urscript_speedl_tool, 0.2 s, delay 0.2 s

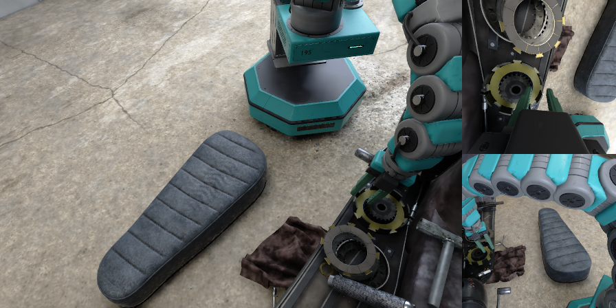R 263 632 364, -18 98 11, -83 -21 52, 31. Camera 915, -6 78 62, 100 8 0

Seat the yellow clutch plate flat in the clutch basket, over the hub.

speedl(in_tool([-0.001, 0.033, -0.104, 0.20, -0.02, -0.01]), a=5)
rq_move(77)
